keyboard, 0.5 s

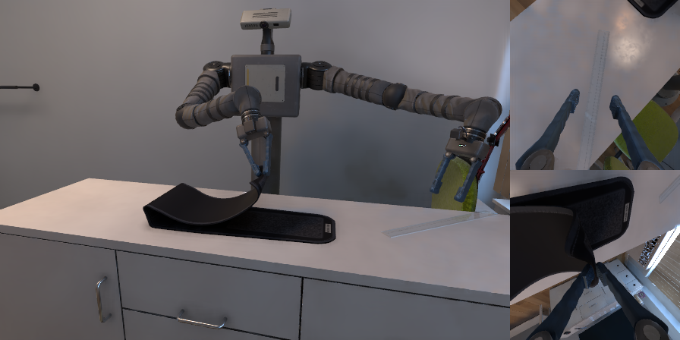R 24 232 884, 19 81 -55, 91 -35 -21, 5. L 574 289 890, -34 93 -14, -38 0 93, 64. Camera 391, 0 25 97, 100 -1 0

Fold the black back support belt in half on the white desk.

R> d70 f63 s16 l2 z2
